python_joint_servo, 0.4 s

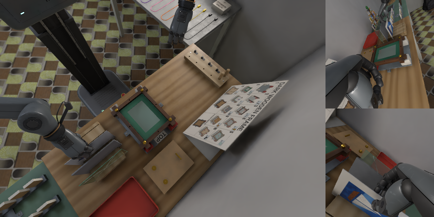R joints 51 74 -80 115 28 -48 80, 576 -226 145, 1 1 -100, 100 1 1, 12, tips 17 32 123, 25 61 125, 6 60 124, -13 40 67. L joints -2 85 0 116 107 -61 -40, 478 347 246, -1 0 -100, -51 86 0, 0, tips 15 -42 106, 24 -51 108, 6 -44 69, -13 -41 62. Torso joints 758. Base. Camera 817 -63 805, -22 26 -94, 68 74 4
right.servo_j([0.890, 1.293, -1.403, 2.007, 0.497, -0.837, 1.402])
right.gripper.move(0.012)
right.move_thumb(0.017, 0.032, 0.123)
right.move_index(0.025, 0.061, 0.125)
right.move_middle(0.006, 0.060, 0.124)
right.move_ring(-0.013, 0.040, 0.067)
left.servo_j([-0.036, 1.476, -0.005, 2.019, 1.872, -1.061, -0.698])
left.gripper.move(0.000)
left.move_thumb(0.015, -0.042, 0.106)
left.move_index(0.024, -0.051, 0.108)
left.move_middle(0.006, -0.044, 0.069)
left.move_ring(-0.013, -0.041, 0.062)
torso.move(0.758)
base.move(0.000, 0.000, 0.000)

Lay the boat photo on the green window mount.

right.servo_j([0.880, 1.283, -1.404, 1.994, 0.482, -0.831, 1.408])
right.gripper.move(0.000)
right.move_thumb(0.017, 0.038, 0.123)
right.move_index(0.024, 0.053, 0.125)
right.move_middle(0.006, 0.051, 0.124)
left.move_thumb(0.016, -0.042, 0.106)
left.move_index(0.024, -0.049, 0.107)
